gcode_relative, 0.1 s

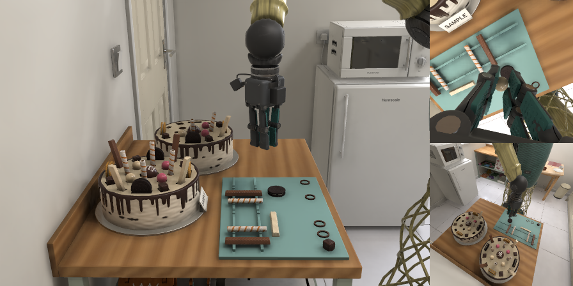R 623 -105 154, 0 1 -100, -89 -46 0, 18. Base. Camera 1002 798 512, -26 -90 -35, -96 28 -2

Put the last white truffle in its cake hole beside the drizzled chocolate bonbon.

G91 G1 X7.9 Y-23.5 Z5.7 A0.0 B0.0 C0.0 S15.7
